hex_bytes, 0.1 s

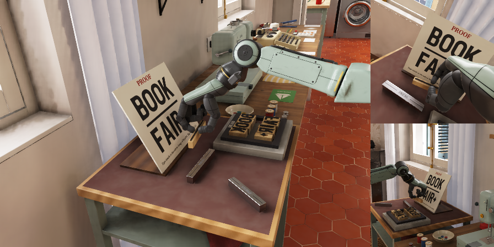R 5 413 775, -12 97 -19, -93 -4 37, 1, tips 22 40 129, 25 67 132, 8 54 78, -13 51 70. Base. Camera 484, -3 44 90, 100 6 0

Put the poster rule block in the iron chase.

800800800800800800FED800800800800800800800800800800800800721800800
